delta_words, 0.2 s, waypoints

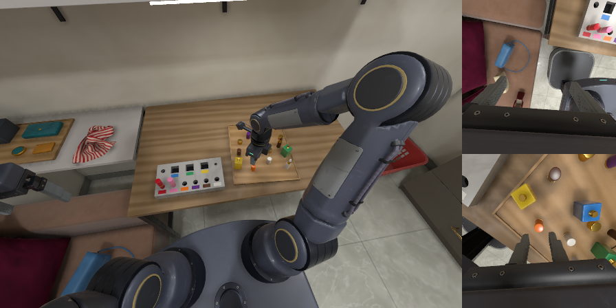R 102 602 387, 0 100 0, 55 0 84, 33. L -444 382 128, 0 100 0, 97 0 24, 110. Camera 704, 0 83 56, 100 0 0

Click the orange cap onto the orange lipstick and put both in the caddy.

R right 1 down 30 near 1 L near 1 tipaway 0
